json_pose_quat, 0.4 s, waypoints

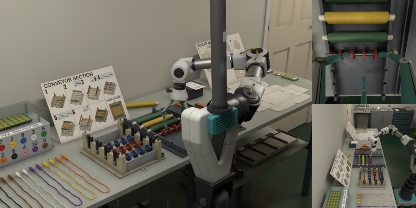R 502 -311 50, 1 0 -100, -52 -86 0, 106, tips 0 -60 199, 52 30 200, -51 30 200. Base. Camera -913 1143 1033, 68 -62 -39, -68 -74 1
{"arm": {"position": [0.502, -0.311, 0.050], "rotation": [0.000, 0.963, -0.269, 0.003], "gripper": 0.106, "thumb": [0.000, -0.060, 0.199], "index": [0.052, 0.030, 0.200], "middle": [-0.051, 0.030, 0.200]}, "base": [0.000, 0.000, 0.000]}

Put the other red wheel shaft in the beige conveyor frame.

{"arm": {"position": [0.502, -0.311, 0.048], "gripper": 0.095, "thumb": [0.000, -0.051, 0.199], "index": [0.045, 0.026, 0.200], "middle": [-0.044, 0.026, 0.200]}}
